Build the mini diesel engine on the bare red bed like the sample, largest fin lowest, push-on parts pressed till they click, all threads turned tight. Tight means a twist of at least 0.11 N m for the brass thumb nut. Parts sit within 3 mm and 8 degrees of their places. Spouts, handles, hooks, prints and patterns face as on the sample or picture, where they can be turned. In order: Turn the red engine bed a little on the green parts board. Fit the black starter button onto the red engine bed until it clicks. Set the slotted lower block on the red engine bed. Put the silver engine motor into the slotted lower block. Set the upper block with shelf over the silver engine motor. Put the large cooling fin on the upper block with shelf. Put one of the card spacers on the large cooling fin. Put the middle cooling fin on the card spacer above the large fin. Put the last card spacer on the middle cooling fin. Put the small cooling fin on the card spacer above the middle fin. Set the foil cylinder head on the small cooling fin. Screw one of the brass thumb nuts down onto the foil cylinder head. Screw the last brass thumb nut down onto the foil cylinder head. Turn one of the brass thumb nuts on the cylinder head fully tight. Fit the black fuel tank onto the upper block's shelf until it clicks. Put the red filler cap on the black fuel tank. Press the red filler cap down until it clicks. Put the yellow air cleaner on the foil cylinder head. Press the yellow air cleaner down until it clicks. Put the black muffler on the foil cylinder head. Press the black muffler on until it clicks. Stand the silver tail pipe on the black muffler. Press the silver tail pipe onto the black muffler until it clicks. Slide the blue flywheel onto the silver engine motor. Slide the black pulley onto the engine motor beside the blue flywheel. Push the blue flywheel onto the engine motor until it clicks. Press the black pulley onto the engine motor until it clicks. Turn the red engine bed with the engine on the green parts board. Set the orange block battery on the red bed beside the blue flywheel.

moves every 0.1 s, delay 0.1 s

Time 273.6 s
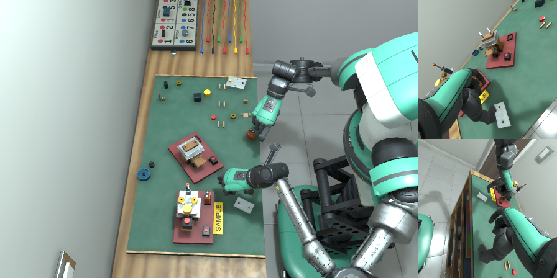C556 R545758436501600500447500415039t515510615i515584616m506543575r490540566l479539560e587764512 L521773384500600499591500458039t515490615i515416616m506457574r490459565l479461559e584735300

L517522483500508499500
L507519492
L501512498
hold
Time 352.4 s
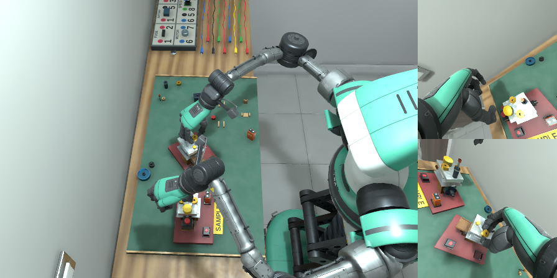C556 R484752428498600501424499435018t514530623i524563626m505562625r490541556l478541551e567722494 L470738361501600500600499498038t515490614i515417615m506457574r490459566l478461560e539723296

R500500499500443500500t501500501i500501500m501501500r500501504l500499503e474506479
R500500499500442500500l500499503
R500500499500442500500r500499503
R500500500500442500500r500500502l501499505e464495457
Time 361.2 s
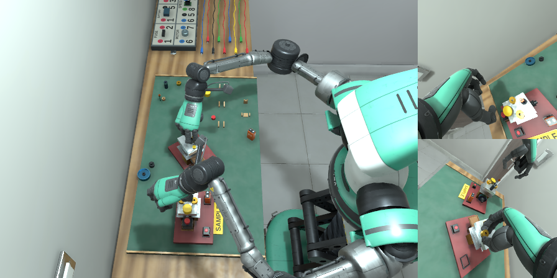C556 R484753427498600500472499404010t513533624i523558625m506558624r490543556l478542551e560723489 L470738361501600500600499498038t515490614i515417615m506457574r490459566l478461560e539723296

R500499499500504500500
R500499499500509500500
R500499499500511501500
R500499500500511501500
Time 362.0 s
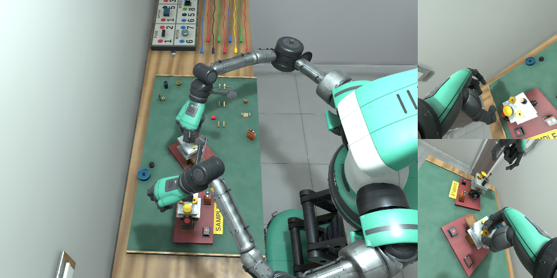C556 R484753428498600499451499413010t513533624i523559625m506558624r490543556l478542551e564722492 L470738361501600500600499498038t515490614i515417615m506457574r490459566l478461560e539723296

R500499499500505500500
R500499499500504500500e504495503
R500499499500504500500e501495501
R500499500501504500500
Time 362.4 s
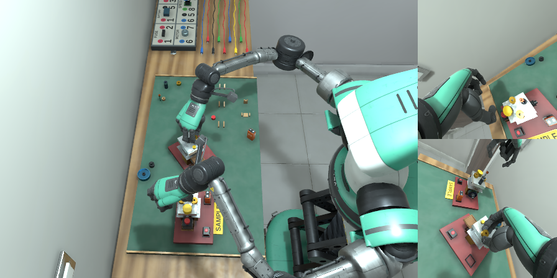C556 R484753428498600499446499416010t513533624i523559625m506558624r490543556l478542551e565721493 L470738361501600500600499498038t515490614i515417615m506457574r490459566l478461560e539723296

R500500500500499500500t512530487i497483493
hold
hold
hold
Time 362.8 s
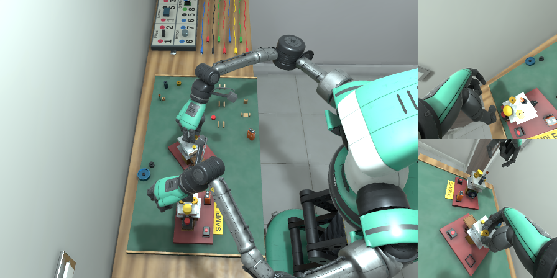C556 R484753428498600499447498415010t514533624i523559625m506558624r490543556l478542551e565721492 L470738361501600500600499498038t515490614i515417615m506457574r490459566l478461560e539723296

hold
Rt506519494i499489496m500493497
Rt501503499i500498499m500499499
Rt500499500i500501500m500501500
Rt500499500i499502500m500502500
Rt501499500i499502500m500502500
Rt501498500i499502500m500503500
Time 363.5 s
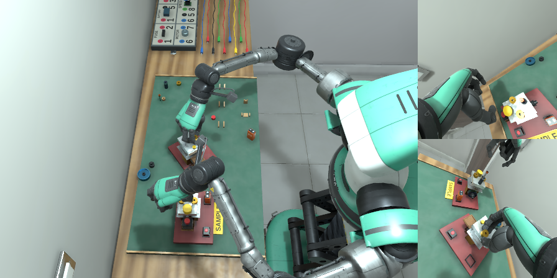C556 R484753427498600499447499415016t513530624i523562626m506560624r490543556l478542551e565721492 L470738361501600500600499498038t515490614i515417615m506457574r490459566l478461560e539723296

Ri499502500
R501499500
Ri501501500m500501500r500499502l500499501
Rt501500500r500499504l500499503
Rt501501500m500501501r500497505l501497504
Rr500499506l501499505
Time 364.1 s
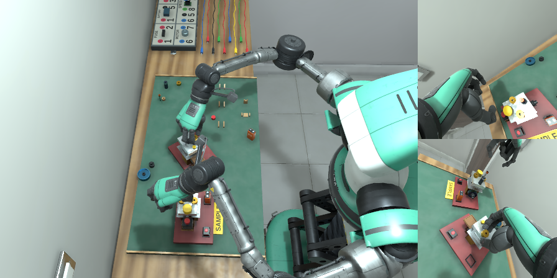C556 R484753427498600499447499415019t515529624i523564626m506563625r490541560l478540554e565721493 L470738361501600500600499498038t515490614i515417615m506457574r490459566l478461560e539723296

hold
R500497499m501501500r500501503l500500503
R500492499r500500502
R500487500r500500502l500500502
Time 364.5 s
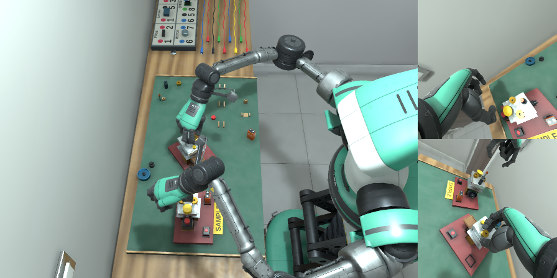C556 R484752427498600499447499415019t515530624i523564626m507564625r490541564l479539558e565721492 L470738361501600500600499498038t515490614i515417615m506457574r490459566l478461560e539723296

R500484500
R500486500
R500495500
R501502500
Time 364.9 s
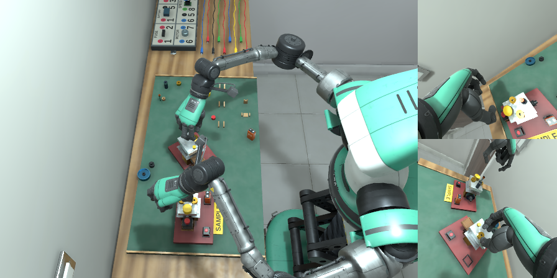C556 R484747427498600499447498415019t515530624i523564626m507564625r490541566l478539559e564720492 L470738361501600500600499498038t515490614i515417615m506457574r490459566l478461560e539723296

R501504500
hold
R500500500
hold
R500498503t500495500i500505500m500505500
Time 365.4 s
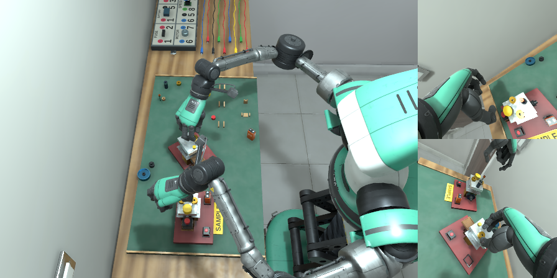C556 R484748427498600499447499415019t515530624i523564626m507564625r490541566l478539559e564720492 L470738361501600500600499498038t515490614i515417615m506457574r490459566l478461560e539723296

R498496511i500506500
R495496523500503500500
R492500539500510500500
R489506551500518500500
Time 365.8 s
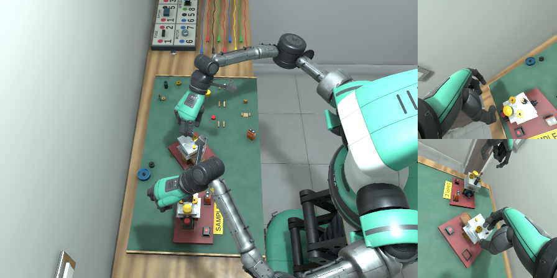C556 R482747436498600499442499419029t515525624i523569626m507569625r490541566l478539559e567720494 L470738361501600500600499498038t515490614i515417615m506457574r490459566l478461560e539723296

R487510560500525500500e524500515
R487513563500529500500e524499514
R487515564500531500500
R487516564500532500500
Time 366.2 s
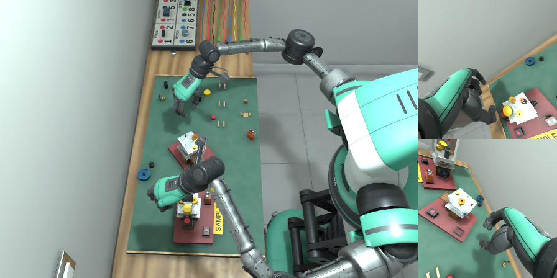C556 R477752462499600499415498447029t515525624i523570626m507569625r490541566l478539559e575721499 L470738361501600500600499498038t515490614i515417615m506457574r490459566l478461560e539723296

R486517563501532500500
R486517563501532500500
R487518563501532500500
R487519564501532501500
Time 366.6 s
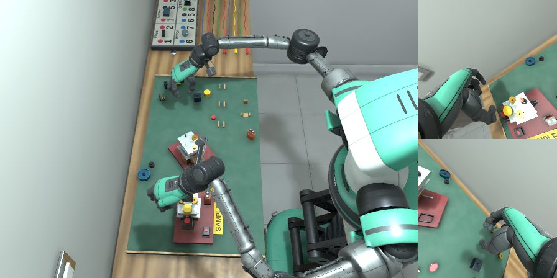C556 R471759488499600499401499489029t515525624i523570626m507569625r490541566l478539559e579722501 L470738361501600500600499498038t515490614i515417615m506457574r490459566l478461560e539723296

R487521563501531501500e492502497
R487522558501527500500e488501494
R488521550501518500500e486502492
R491521537501510500500
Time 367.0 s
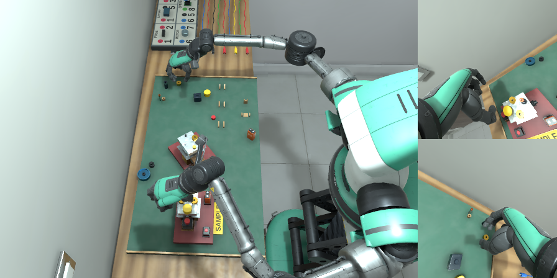C556 R466768512499600500403499526030t515525624i523570626m507569625r490541566l478539559e575723499 L470738361501600500600499498038t515490614i515417615m506457574r490459566l478461560e539723296

R495520521
R498516508
R499509501
hold
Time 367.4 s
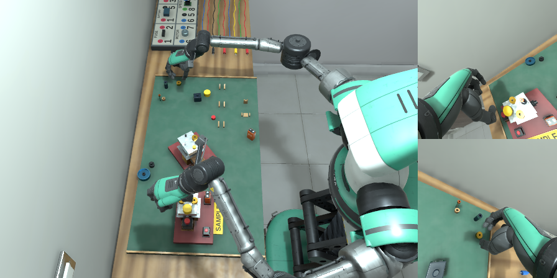C556 R465775518499600500404499529030t515525624i523570626m507569625r490541566l478539559e572725497 L470738361501600500600499498038t515490614i515417615m506457574r490459566l478461560e539723296

hold
hold
hold
R500504500
R500509501
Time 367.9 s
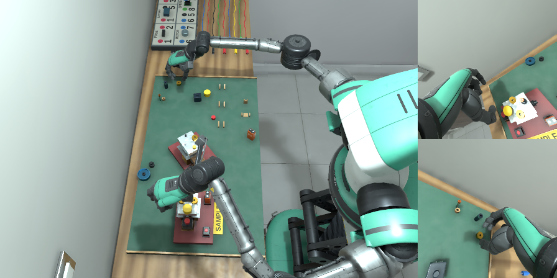C556 R465775518499600500404499529030t515525624i523570626m507569625r490541566l478539559e572725497 L470738361501600500600499498038t515490614i515417615m506457574r490459566l478461560e539723296

R500513501
R500514501
R500513500
R500510500
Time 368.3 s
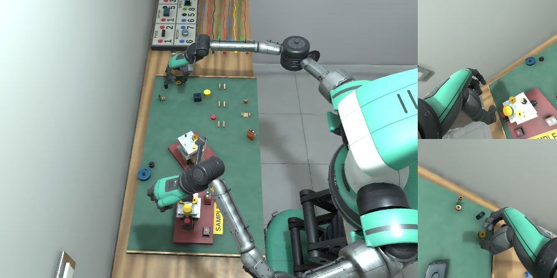C556 R465780518499600501404499529030t515525624i523570626m507569625r490541566l478539559e572727497 L470738361501600500600499498038t515490614i515417615m506457574r490459566l478461560e539723296

R500505499
hold
hold
R501500500
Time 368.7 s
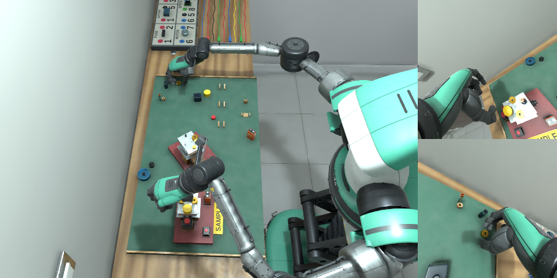C556 R465782518499600501404499529030t515525624i523570626m507569625r490541566l478539559e572728497 L470738361501600500600499498038t515490614i515417615m506457574r490459566l478461560e539723296

Rt500502500i500496500m500497500
Rt500504500i500494500m500495500
Rt500504500i500494500m500495500
Rt500504500i500494500m500495500
Rt500503500i500494500m500495500
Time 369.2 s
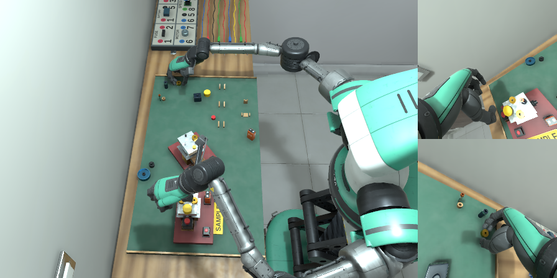C556 R465783518499600501404499529021t515529624i523564626m507564625r490541566l478539559e572728497 L470738361501600500600499498038t515490614i515417615m506457574r490459566l478461560e539723296

Rt500503501i500494500m500495500
Rt500503501m500495500
Rt500499500i500499499m500494500
Rt501504499i500497499m499499499
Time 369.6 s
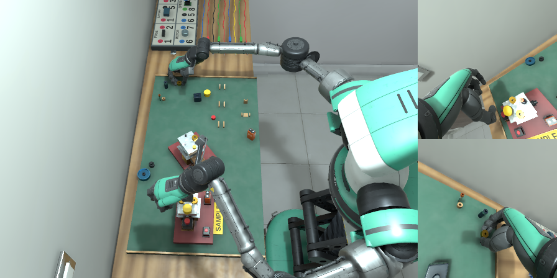C556 R465782518499600501404499529014t514530625i524559626m507559626r490541566l478539559e572728497 L470738361501600500600499498038t515490614i515417615m506457574r490459566l478461560e539723296

R500500500t501510497i499494498m499498498r500500499
Rt501515496i499493498m499497497r500500497l501500497
Rm500496498
Rt502512497m500495498r500500497
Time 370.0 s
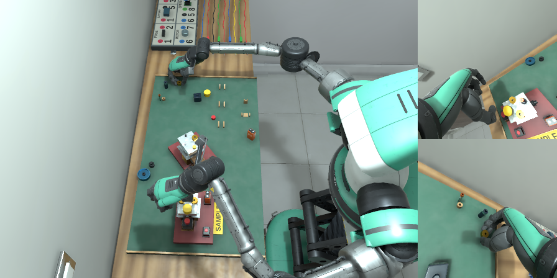C556 R465782518499600501404499529012t514531624i524558626m506558625r490541564l479539557e572728497 L470738361501600500600499498038t515490614i515417615m506457574r490459566l478461560e539723296

Ri498493498r500500497l501500498
Rt502512497l500500498
Rr500500497l500500498
Rt502513496i499492497l500500498
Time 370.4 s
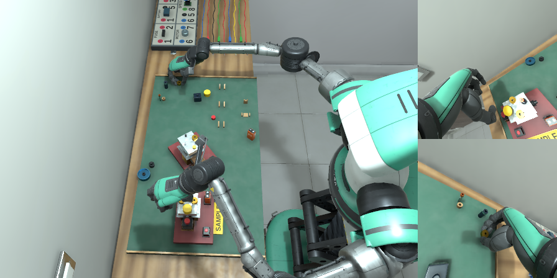C556 R465782518499600501404499529012t514531625i524559626m506558625r490541561l479539555e572728497 L470738361501600500600499498038t515490614i515417615m506457574r490459566l478461560e539723296

R500499500r500501497l500501498 L500500500500502500500
R500494500l500501498 L500502501500510500500
R500488499t502514496m500494498r499501498 L501504501500520500500
R501480492500499500500i498492497r499501498l500501499 L501505501500526500500
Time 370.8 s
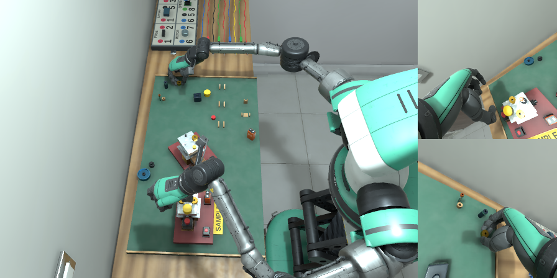C556 R465781518499600500404499529012t514532624i525558626m506558625r491541558l479540552e572727497 L470738362501600500599499489038t515490614i515417615m506457574r490459566l478461560e540724295

R502475483500496500500l500501499 L501505501500528500500
R504474471500488500500 L500504501501528500500
R505477461500480500500t502515496i498491497r500501499 L501505501501528500500
R506481457500474500500m499493497 L500504500500528501500
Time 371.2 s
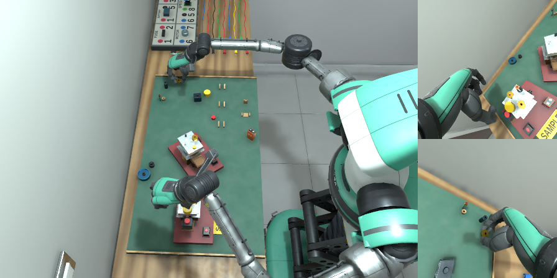C556 R466772509499600501402499518012t514532624i524558626m507558625r490542556l478541551e575725499 L470741362501600500588499452038t515490614i515417615m506457574r490459566l478461560e541728292

R506483459499470500500e502495502 L500505500500528501500
R505486460499469499500 L500504500500529500500
R505486460499469500500 L500506501500528500500
R505486460500469500500 L500507501500521500500
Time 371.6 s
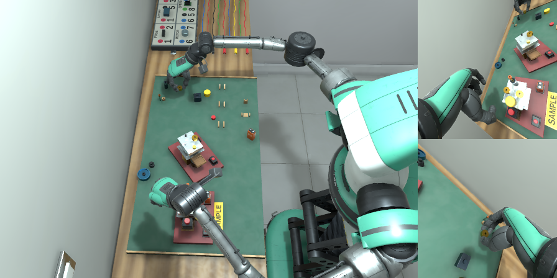C556 R468765492499600501403499478011t514532625i525558626m506558625r490543556l478541551e575724499 L471743362501600500561499421038t515490614i515417615m506457574r490459566l478461560e540730294

R505486460500469500500 L501509500500512500500
R505486460499469499500 L501506500500505500500
R505487460499469499500
R505487461499469500500
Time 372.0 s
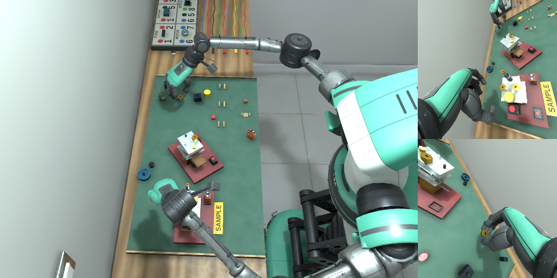C556 R470760476499600500421499438011t514532625i525558626m506557625r490543556l478541551e569724495 L471745363501600500548499412038t515490614i515417615m506457574r490459566l478461560e540731295

R505487461500470500500e481495486 L500499500500500500500
R505486461500470500500t502515495i497490496m500496498
R504485461500470500500
R505486460500469500500t502511497i498492497m501498499
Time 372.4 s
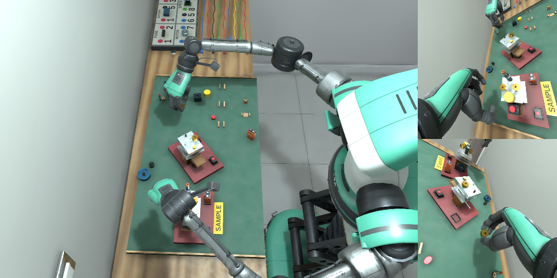C556 R472754460498600500455499411011t514532624i524559626m506556625r490543556l478541551e560722489 L471745363501600500548499412038t515490614i515417615m506457574r490459566l478461560e540731295

R505486460500470500500i498491497
R505486460500470500500
R505486460500470500500
R505487458500470500500e475488464
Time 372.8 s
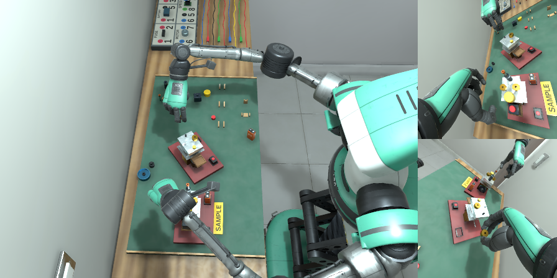C556 R474749443498600499497499400011t515532624i525559626m507557625r490543556l478541551e550720477 L470745363501600500548499412038t515490614i515417615m506457574r490459566l478461560e540731295

R505488456500473500500
R505492457501481500500
R505498463500489499500
R503506477500495499500 L501500500
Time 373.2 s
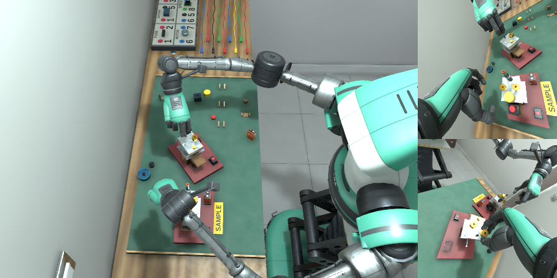C556 R476745426498600499530500405011t515532624i525559626m507557625r490543556l478541551e543717465 L470745362501600500548499412038t515490614i515417615m506457574r490459566l478461560e540731295

R502512490
R501510497
hold
hold
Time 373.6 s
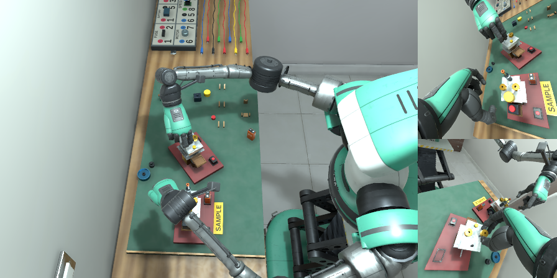C556 R476749421499600499532500405011t515532625i525559626m507557625r490543556l478541551e543719464 L471745363501600500548499412038t515490614i515417615m506457574r490459566l478461560e540731295

hold
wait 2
R500500501
R500502501
R499504501
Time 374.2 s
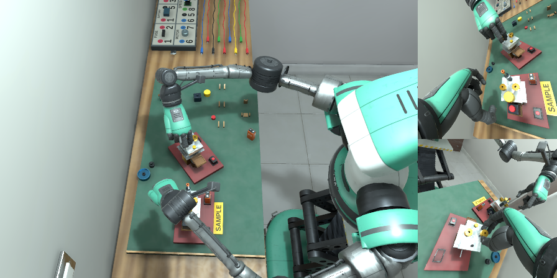C556 R476749421499600499532499405011t515532624i525559626m507557625r490543556l478541551e543719464 L471745363501600500548499412038t515490614i515417615m506457574r490459566l478461560e540731295

R499505500
R500504500
R500504500
R500504500500500501500
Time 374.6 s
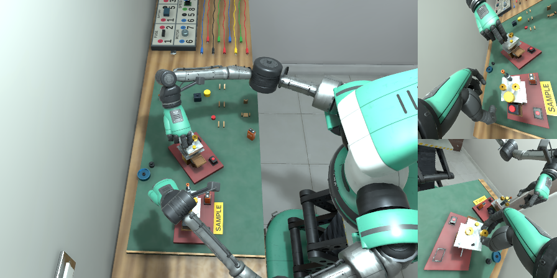C556 R476751421499600499532499405011t515532624i525559626m507557625r490543556l478541551e543720464 L471745363501600500548499412038t515490614i515417615m506457574r490459566l478461560e540731295

R500504500
R500503500
hold
hold
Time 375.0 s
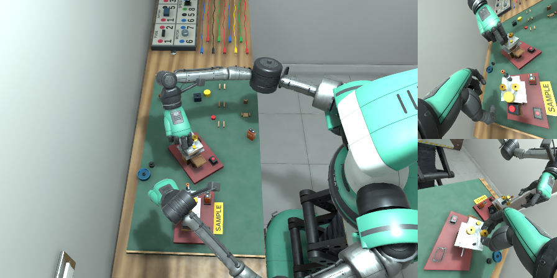C556 R476752422498600499532500405011t515532625i525559626m507557625r490543556l478541551e543721465 L471745363501600500548499412038t515490614i515417615m506457574r490459566l478461560e540731295

R500500500500506500500t502514496i497489497
R500500500500514500500t503517495i497488496m500496498
R500500500500531500500t503519494i497487495m499495498e518503533
R500500501499546500500t503520493
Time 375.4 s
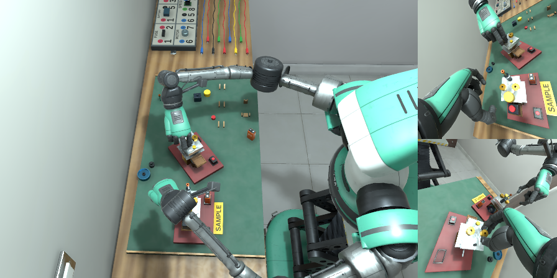C556 R476752422498600500519500402011t515532625i524558626m507557625r490543556l478541551e546722472 L471745363501600500548500412038t515490614i515417615m506457574r490459566l478461560e540731295

R500500501499554500500t503521493i497486495m499495498
R500500501499556500500t503523491i497486494m500494497e530495536
R500500500499555500500t504522492
R500500499499554500500i496485494
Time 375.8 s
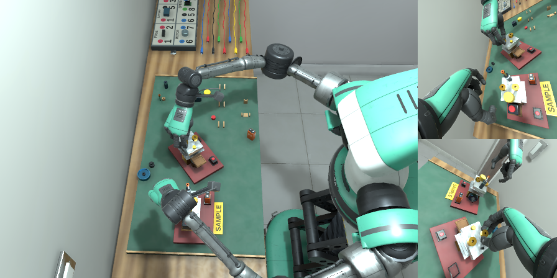C556 R476752422498600500447499415010t514533624i525558626m506557625r490543556l478541551e558720487 L471745363501600500548500412038t515490614i515417615m506457574r490459566l478461560e540731295

R500500499499553500500
R500500499499553500500e501487500
R500500499500554500500
R500500499500556500500
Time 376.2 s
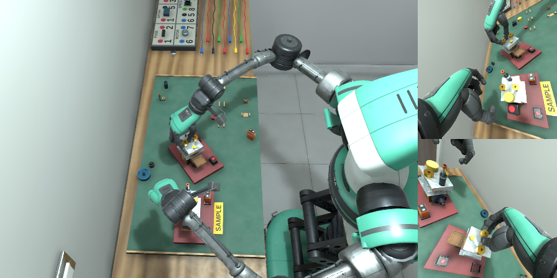C556 R476752422498600499403498474010t514532624i523558626m506557624r490543556l478541551e560716488 L471745363501600500548499412038t515490614i515417615m506457574r490459566l478461560e540731295

R500500499500557500500
R500500499500557499500e472490466
R500500499501557499500 Le501497498
R500500499501556499500
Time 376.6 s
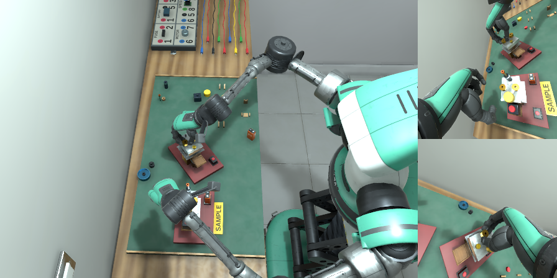C556 R476752422498600498413499550010t513532624i523558626m506557624r490543556l478541551e550712476 L471745363501600500548499412038t515490614i515417615m506457574r490459566l478461560e540731295

R501500499501539499500
R501500499501518499500
hold
hold
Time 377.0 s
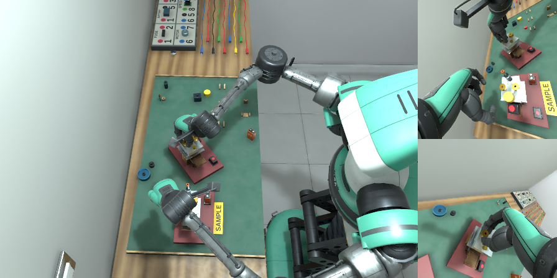C556 R476752422498600499444499583011t513532624i523558626m506557625r490543556l478541551e545712468 L471745363501600500548499412038t515490614i515417615m506457574r490459566l478461560e540730294

R500499499500497499500t506519494i498488496m500494498
R499499498500491499500t502508498i499495498m500498499
R499499498500473499500t499500500i499500500m500501500
R499499498500455500500t499499500i500501500e522500535
